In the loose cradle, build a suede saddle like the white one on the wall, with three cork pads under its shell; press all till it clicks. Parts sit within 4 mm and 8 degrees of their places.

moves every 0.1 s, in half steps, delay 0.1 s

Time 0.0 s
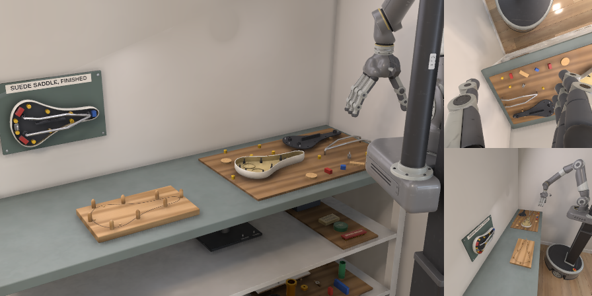C522 R627642698500600500401500484152t500408676i530590678m500590678r470590678e635516618

hold
B500500502
B500500509
B500500518
B500500527
B500500535
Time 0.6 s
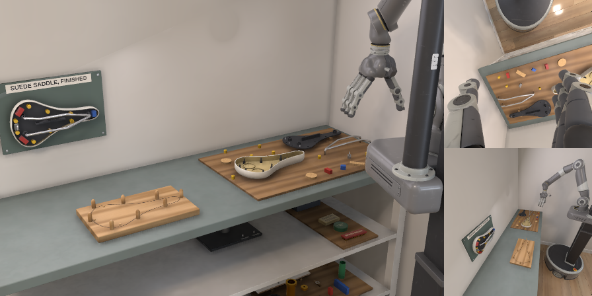C522 R620642697500600500402500479152t500408676i530590678m500590678r470590678e633516617

R497500500 B500500543
B500500550
B500500557
B500500563
B500500568
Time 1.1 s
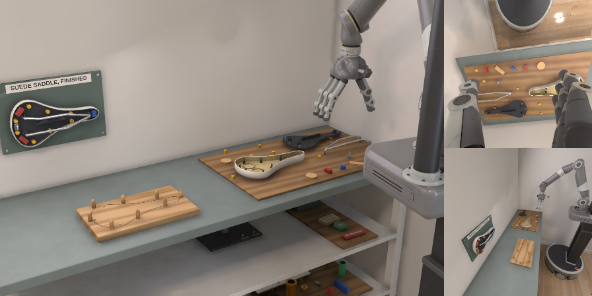C522 R596643691500600500407500462152t500408676i530590678m500590678r470590678e624516616

R499500498 B500500572
B500500576
B500500578
B500500580
B500500580
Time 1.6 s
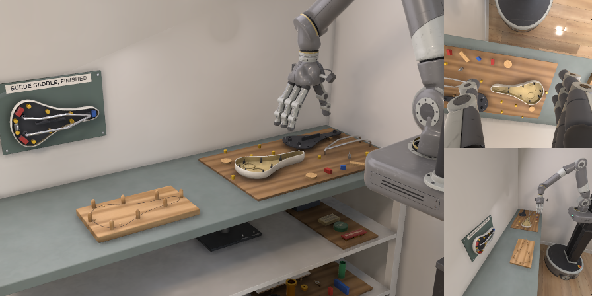C522 R561643673500600500422500437152t500408676i530590678m500590678r470590678e610516609

B500500580
B500500579
B500500577
B500500573
B500500569
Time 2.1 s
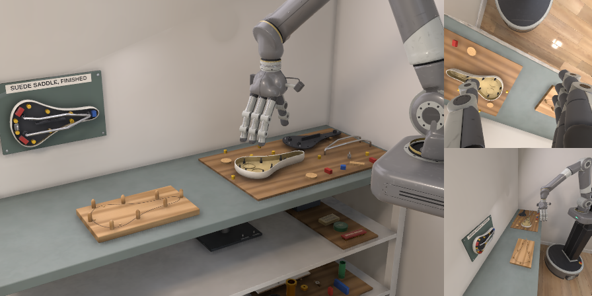C522 R532643644500600500445500417152t500408676i530590678m500590678r470590678e597516598

B500500564
B500500558
B500500552
B500500544
R502500502 B500500537
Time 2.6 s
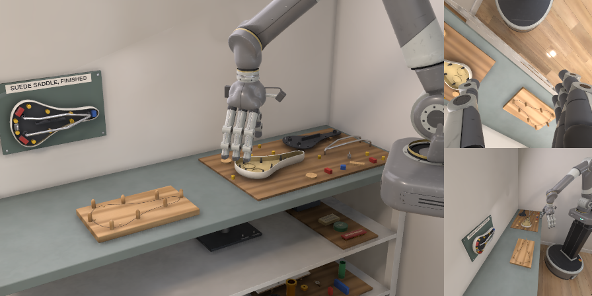C522 R515643616500600500466500406152t500408676i530590678m500590678r470590678e589516585

B500500529
B500500520
B500500511
R501500502 B502500502
B512500493
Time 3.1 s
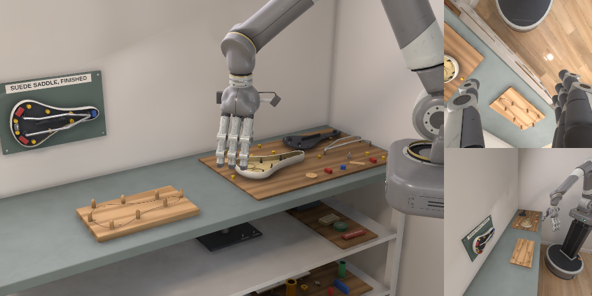C522 R512642608500600500473500404152t500408676i530590678m500590678r470590678e588516581

B526500482
B540499473
R495504505 B550498467
B555498465
B556498465
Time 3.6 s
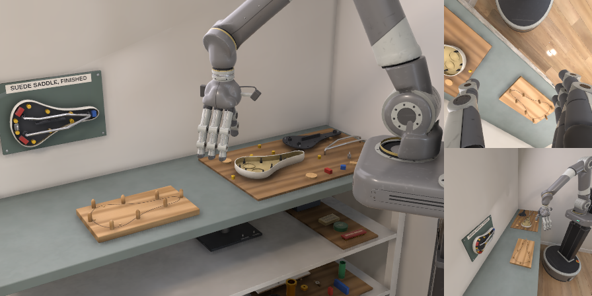C522 R498643625500600500464500407152t500408676i530590678m500590678r470590678e574516590

B552498467
R500498500 B544499472
B532499481
B517500489
R503498494
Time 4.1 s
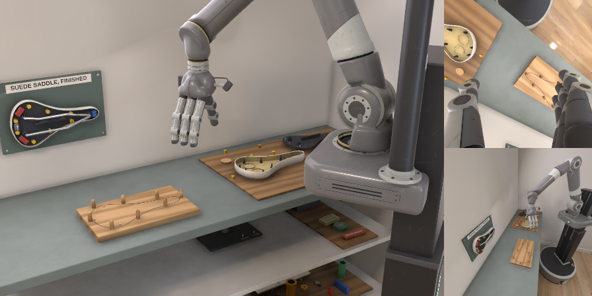C522 R483643648500600500455500411152t500408676i530590678m500590678r470590678e553516606

hold
hold
hold
hold
R502500500
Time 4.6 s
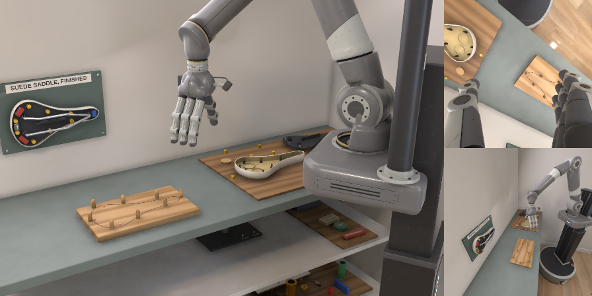C522 R483643648500600500454500411152t500408676i530590678m500590678r470590678e553516607

hold
hold
hold
hold
E493500
E473500
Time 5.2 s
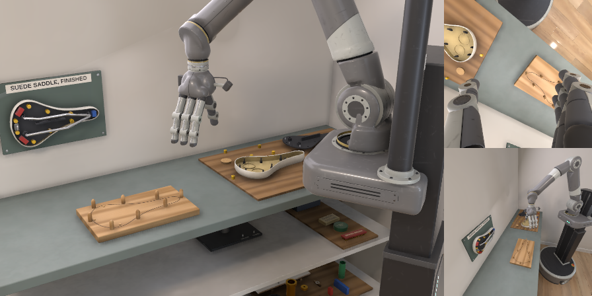C522 R483643648500600500454500411152t500408676i530590678m500590678r470590678e553516607

E443501
E411502
E383502
E363502
E354502
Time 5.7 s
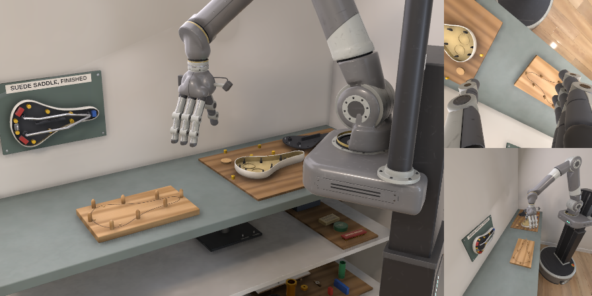C522 R483643648500600500454500411152t500408676i530590678m500590678r470590678e553516607

E355503
E368503
E390502
E422501
hold
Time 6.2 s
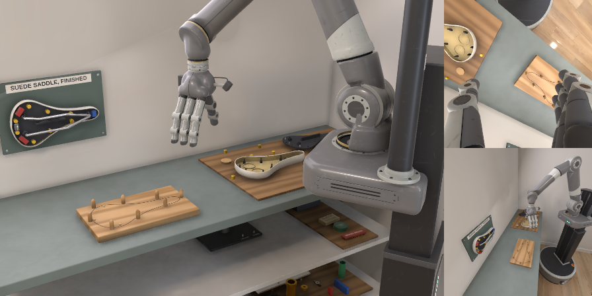C522 R483643648500600500454500411152t500408676i530590678m500590678r470590678e553516607

hold
hold
hold
hold
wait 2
R509504509500510500500t500505500i500494500m500494500r500494500
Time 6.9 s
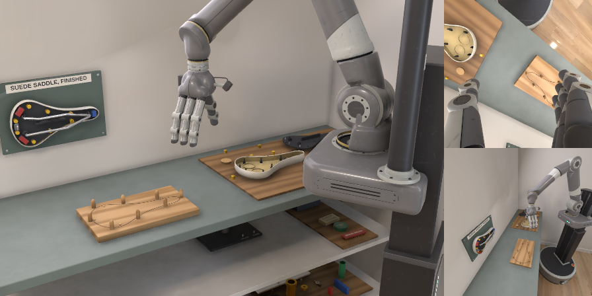C522 R483643648500600500454500411152t500408676i530590678m500590678r470590678e553516607

R522510519500520500500t500512500i500488500m500488500r500488500
R539518534500534500500i500489500m500489500r500489500
R552524549500548500500t500509499i500490499m500490499r500490499
R564530556500560500500t500507499i500489499m500489499r500489499
R570534563500566500500t500507500i500489500m500489500r500489500
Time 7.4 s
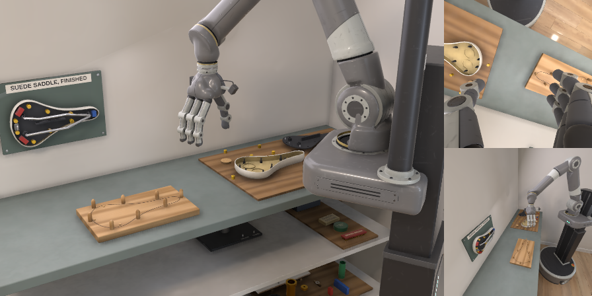C522 R493647656500600500429500430130t500421676i530574678m500574678r470574678e554516609

R573536565500568500500t500507500i500488500m500488500r500488500
R574534568500568500500t500507500i500495500m500495500r500495500
R575534566500568500500t500508500i500495500m500495500r500495500
R573536565503568499500t500509499
R573534565503568499500t500502500i500496500m500496500r500496500
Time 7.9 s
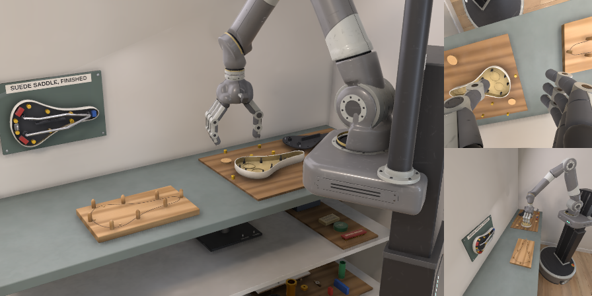C522 R511656672500600499402500482109t500430676i530563678m500563678r470563678e554518616

R573534565500566500500t500516501i500489500m500489500r500489500
R573534567500566500500t500502500i500499500m500499500r500499500
R573536565500568500500t500514499i500495500m500495500r500495500
R573534565503568499500t500497499i500505500m500505500r500505500
R572532564503566499500
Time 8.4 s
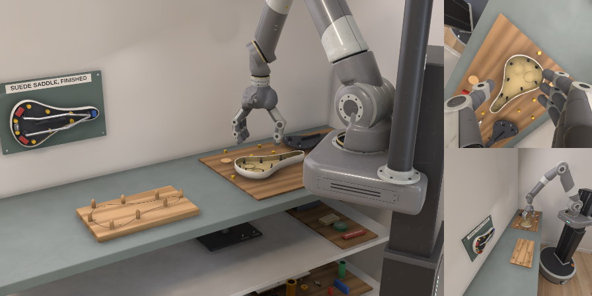C522 R534667692500600499415500552089t500443676i530555678m500555678r470555678e551526629

R562530555500558500500
R551526546500546500500
R537516530503532499500i500501500m500501500r500501500
R519508516503518499500
R508504506502508501500
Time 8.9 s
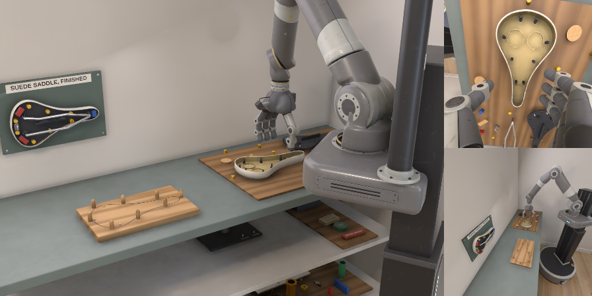C522 R548674705500600500446500584098t500438676i530560678m500560678r470560678e551532638

R503502503500502500500
hold
R500498500500500500500
hold
R500500500
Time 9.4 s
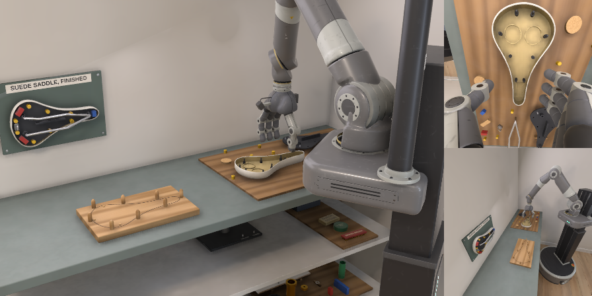C522 R549674705500600500448500585099t500438676i530560678m500560678r470560678e551532639

Re493502497
hold
hold
hold
R498514504t500505500i500496500m500496500r500496500
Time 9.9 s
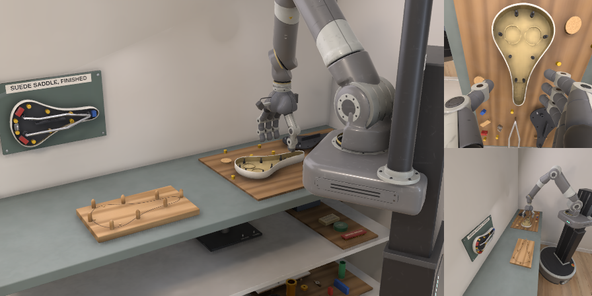C522 R549674705500600500448500585099t500438676i530560678m500560678r470560678e550532638

R497528507i500495500m500495500r500495500
R497540507500498500500t500505500i500495500m500495500r500495500
R496544505i500496500m500496500r500496500
R499546502
R500544500t500502500
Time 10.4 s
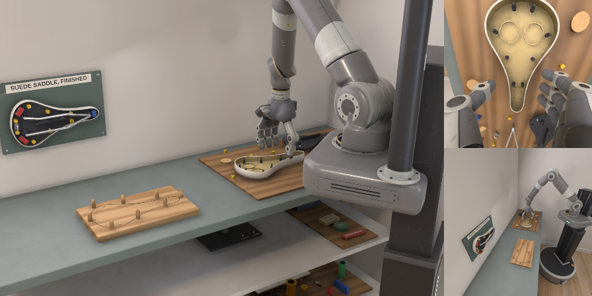C522 R548682707500600500447500585089t500442676i530555678m500555678r470555678e548537643

R500534500t500504500i500497500m500497500r500497500
R500522500t500501500i500499500m500499500r500499500
R500512500i500501500m500501500r500501500
Ri500501500m500501500r500501500
hold
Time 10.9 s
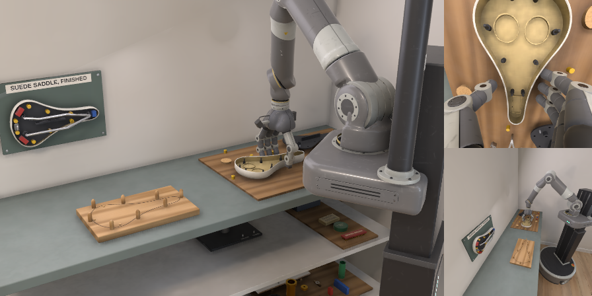C522 R548690707500600500447500585085t500445676i530553678m500553678r470553678e547542648

R500500500
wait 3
Rt500505500i500495500m500495500r500495500
hold
Rt500505500i500495500m500495500r500495500
Rt500505500i500495500m500495500r500495500
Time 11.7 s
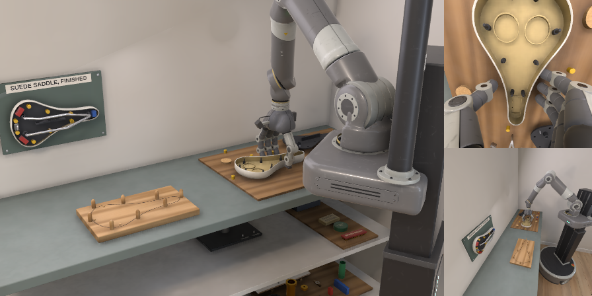C522 R548690707500600500447500585078t500448676i530550678m500549678r470549678e547542648

Rt500505500i500495500m500495500r500495500
Rt500505500i500500499m500495500r500495500
Rt500505500i500501500m500495500r500495500
Rt500505500i500502500m500495500r500495500
Rt500505500m500495500r500495500
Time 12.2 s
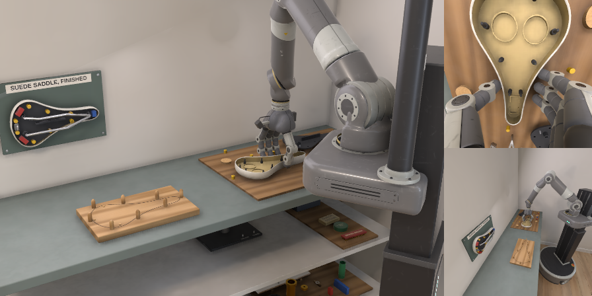C522 R548690707500600500447500585066t500454676i530547678m500543678r470543678e547542648

Rt500505500m500495500r500495500
Rt500505500m500495500r500495500
Rt500505500m500495500r500495500
Rt500500499m500495500r500495500
Rt500499500m500500499r500495500
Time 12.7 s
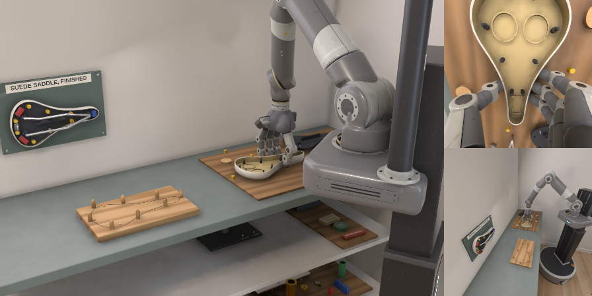C522 R548690707500600500447500585054t500459676i530548678m500537678r470535678e547542648

Rr500495500
Rr500495500
Rr500499500
Rt500508499i500496500m500497500r500497499
Rt500516496i500492499m500493499r500494498
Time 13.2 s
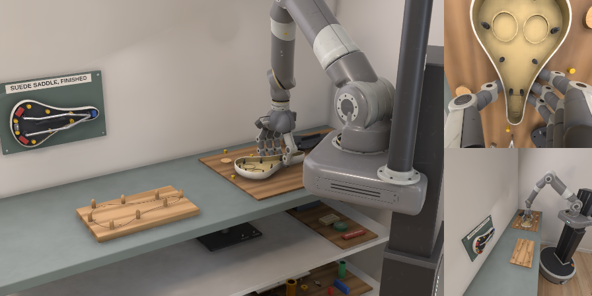C522 R548690707500600500447500585055t500458676i530548678m500537677r470530678e547542648

Rt500521495i500489499m500490499r500490497
R500492500t500519495
R500478500t500519495i500489499m500489498r500488497
R500460500
R498442499
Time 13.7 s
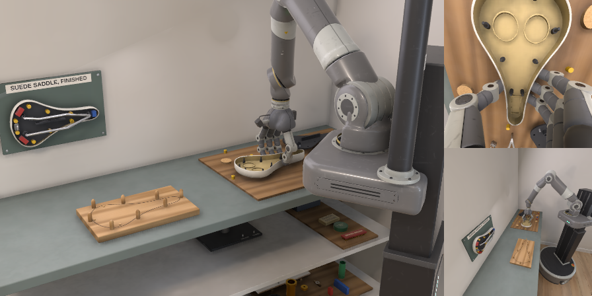C522 R548688707500600500447500585051t500461675i530546678m500535678r470530678e548541647

R500444500r500489497
R501462498
R501480498
R499490502
hold
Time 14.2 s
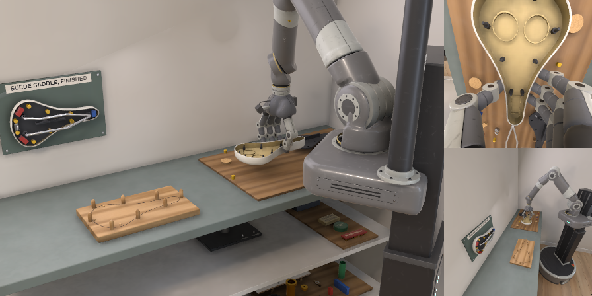C522 R548677707500600500447500585051t500461675i530546678m500535678r470530678e549534641

hold
hold
hold
R491490491
R476484480
R453486463
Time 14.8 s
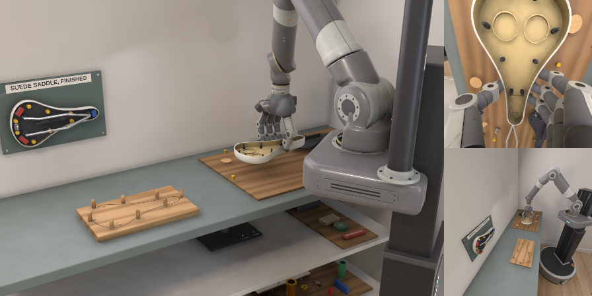C522 R546675706500600500447500585051t500461675i530546678m500535678r470530678e549533638

R432494447
R416498434
R408500428
R407500426
R407500426499500502500e463496447
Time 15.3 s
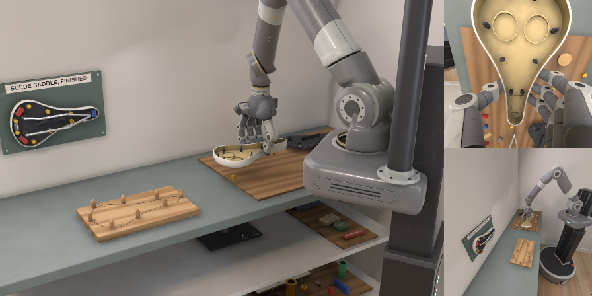C522 R525674690500600500447500585051t500461675i530546678m500535678r470530678e540530626

R407498426e463498447
R406498428
R406498428499498502500
R408500428
R408500427499500502500
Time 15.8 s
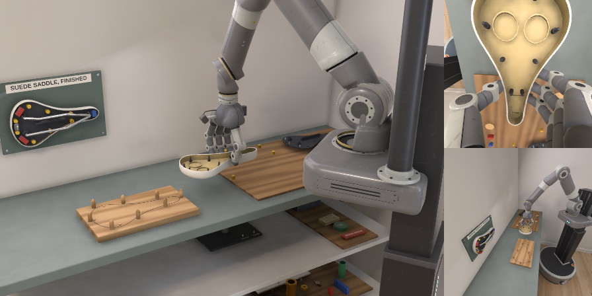C522 R502674671500600500447500585051t500461675i530546678m500535678r470530678e532530614

R407500426
R407500426
R406498428
R408498428
R406500428
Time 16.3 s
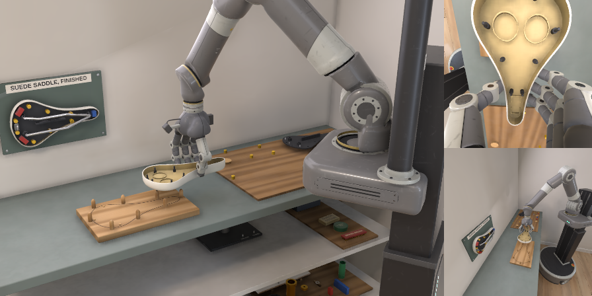C522 R473674649499600500447500585051t500461675i530546678m500535678r470529678e521535599

R407500426
R408500427
R419504436498500504500
R433508449e473528468
R459512470e480524477
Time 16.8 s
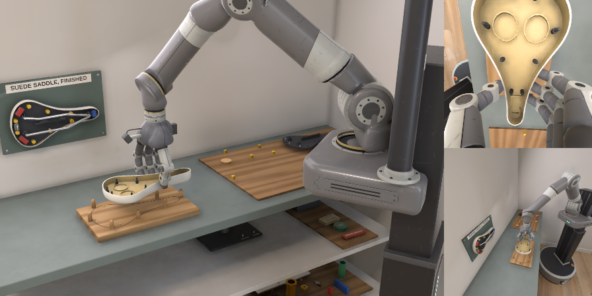C522 R449675630499600500447500585051t500461675i530546678m500535678r470529678e512543588

R481516484e488514492
R495512497e495506502
R500504500e499500502
Re502498501
hold
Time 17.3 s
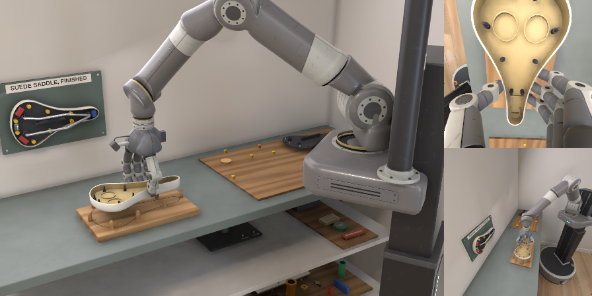C522 R444678627498600499447500585051t500461675i530546678m500535678r470529678e510545587

hold
R501498503502500501500
hold
hold
R500500500
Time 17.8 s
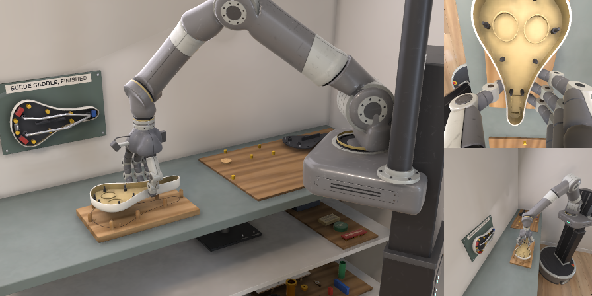C522 R445678627498600500447499585051t500461675i530546678m500535678r470529678e510545586

hold
R500502500
R496512505
R494524508
R495534506
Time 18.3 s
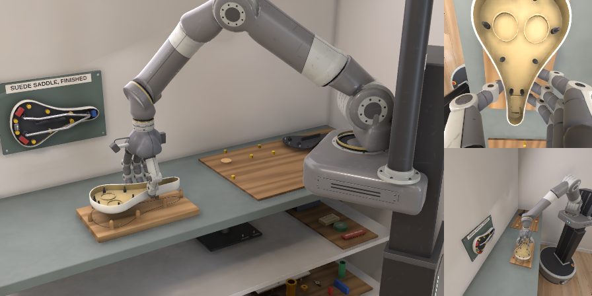C522 R444681628498600500447499585051t500461675i530546678m500535678r470529678e508547587

R497538501
R500532500
R502522501
R502510501
hold
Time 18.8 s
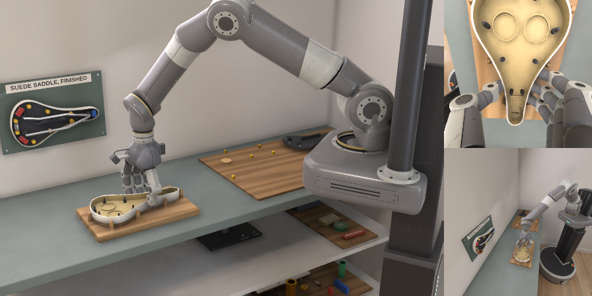C522 R443688628498600500447499585051t500461675i530546678m500535678r470529678e505551589

hold
R500504500t500514497i500492499m500491498r500492498
Rt500505500i500497500m500497500r500497500
Rt500499500i500501500m500501500r500501500
Rt500498500i500502500m500502500r500502500
Rt500497500i500503500m500503500r500503500
Rt500496500i500504500m500504500r500504500
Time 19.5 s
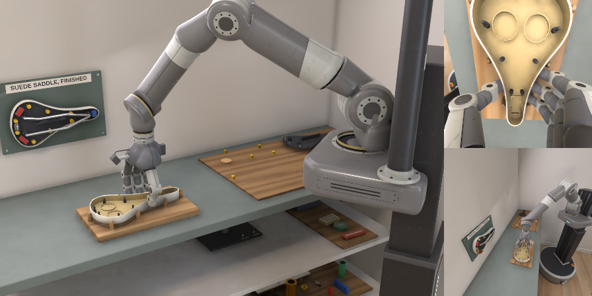C522 R444688628498600500447499585055t500458676i530548678m500537678r470531678e505551589

Rt500488500i500511500m500513500r500519500
Rm500514500r500519500
Ri500504500
Ri500498500
R500496500t500498500i500495500
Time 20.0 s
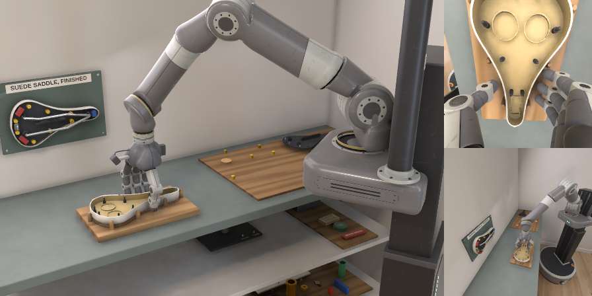C522 R443688628498600500447499585080t500447676i530557678m500551678r470551678e505552589

R500486500
R500476500i500497500
R500460500
R500452500
R502460501
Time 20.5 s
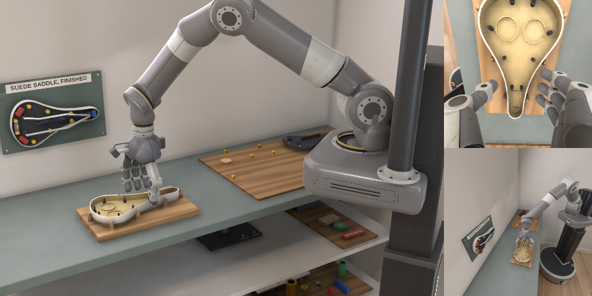C522 R443680628497600500447498585082t500446676i530553678m500552678r470552678e508547588

R500476500
R500488500
hold
hold
hold
hold
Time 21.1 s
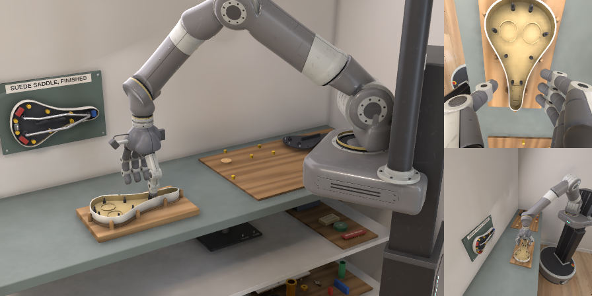C522 R444677628498600500447499585082t500446676i530552678m500552678r470552678e510545587

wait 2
Rt500497501i500504500m500502501r500505501
Rt500488503i500516500m500511502r500517500
Rt500478503i500543496m500525502r500542497
Rt500470501i500551490m500532500r500554488
Rt500473498i500551479m500526498r500546482
Ri500529484r500525486
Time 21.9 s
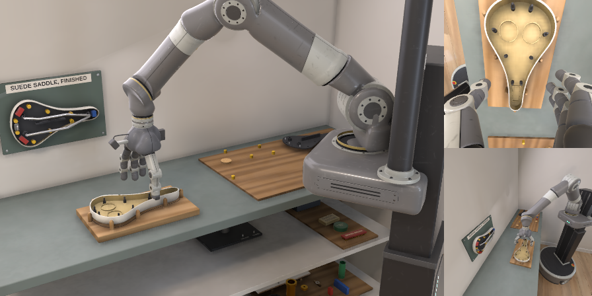C522 R444677628498600500447499585138t500420679i530601673m500582680r470602673e510545587

Rt500491497i500516488r500514490
Rr500508494
Rr500507495
R504498506500498500500t500507500m500492500
R513498519500494500500t500512500m500488500
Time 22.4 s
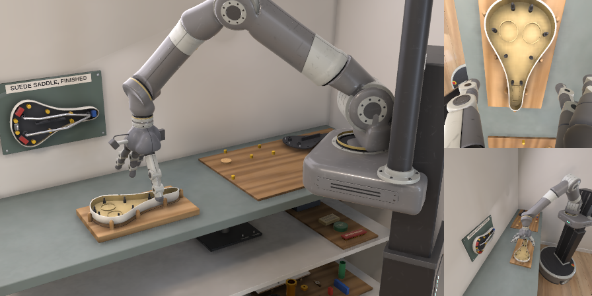C522 R444677628498600500447499585152t500408676i530624657m500590678r470624658e510545588

R526500539500486500500t500511499m500490499
R538500560500480500500t500509499m500490499
R551500576500474500500t500507499m500489499
R560500590501468498500t500506500m500488500
R563498597501466498500t500506500m500488500
